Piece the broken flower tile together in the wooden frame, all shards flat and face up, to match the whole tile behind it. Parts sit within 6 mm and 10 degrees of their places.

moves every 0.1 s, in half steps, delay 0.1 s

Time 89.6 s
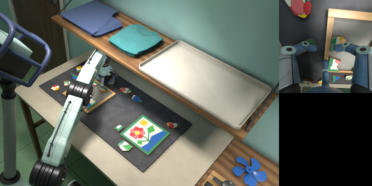C544 R475783563500600501406500466049t500467633i528516633m472517633e452724479

R588500474500554500500
R590498471500554500500
R585498470500552500500
R579498470500548500500
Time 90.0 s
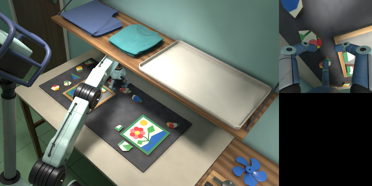C544 R494782557499600501400499506049t500467633i528516633m472517633e461725476

R563500474499540498500
R550504478499532498500
R533506485500520500500
R520504490500512500500
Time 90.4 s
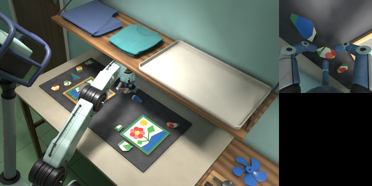C544 R507783551500600501406499534049t500467633i528516633m472517633e467726474

hold
hold
hold
B500502500
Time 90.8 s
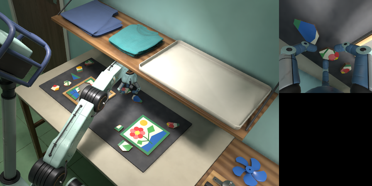C544 R508783551500600501407499537049t500467633i528516633m472517633e468726473

B500506500
B500512500
B501518500
B501524500
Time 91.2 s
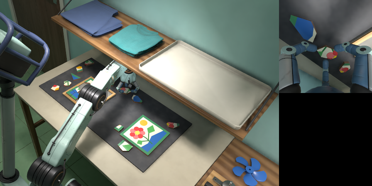C544 R506783553500600501407499537049t500467633i528516633m472517633e467726475

B501528500
B501532500
B502534501
B502534501
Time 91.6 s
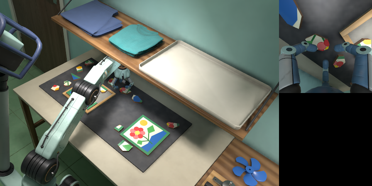C544 R496783562500600501407500537049t500467633i528516633m472517633e458726483

B501534500
B501532500
B501530500
B501526500
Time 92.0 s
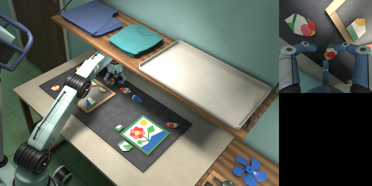C544 R486783572500600501407500536049t500467633i528516633m472517633e447726493

B501522500
B501516500
B500510500
hold
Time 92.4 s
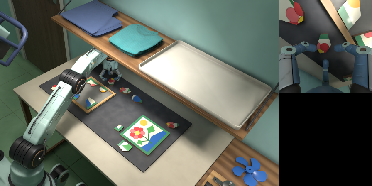C544 R479783578500600501407500536049t500467633i528516633m472517633e440726500

hold
hold
hold
hold
hold
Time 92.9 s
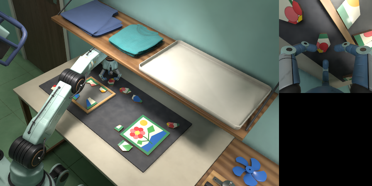C544 R479783578500600501407500536049t500467633i528516633m472517633e439726500

R504508499
R508514498
R508520498500502500500
R505522496
R502522499
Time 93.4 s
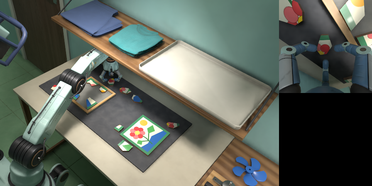C544 R480786578500600501407500537049t500467633i528516633m472517633e440726500

R500518500
R500516500
R500508500
R500504500
